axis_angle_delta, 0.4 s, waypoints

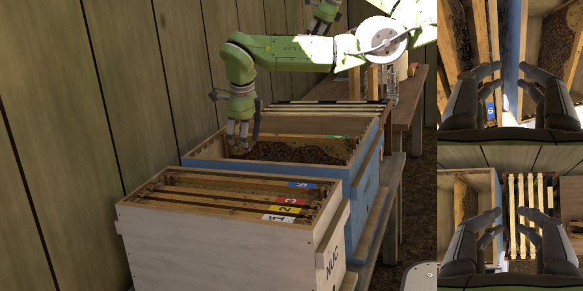R 548 -275 1045, 50 0 -87, -1 -100 0, 25, tips 18 -21 147, 18 21 147, -18 21 147, -18 -21 147. L 567 307 892, 19 -26 -95, -3 -96 26, 28, tips 18 22 147, 18 -22 147, -18 -22 147, -18 22 147. Base. Camera 73 1298 1276, 47 -82 -33, -88 -46 -13

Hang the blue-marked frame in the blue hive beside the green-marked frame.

right position: 0.0 0.0 0.0; rotation: 0.97 0.23 0.00 0.3; gripper: 2.5; index: 0.0 0.0 0.0; middle: 0.0 0.0 0.0; ring: 0.0 0.0 0.1
left position: 0.3 4.9 -2.4; rotation: -0.51 0.84 -0.17 12.4; gripper: 2.8; thumb: 0.0 0.0 0.0; index: 0.0 0.1 0.0; middle: 0.0 0.1 0.0; ring: 0.0 0.1 0.0
base: 0.0 0.0 0.0
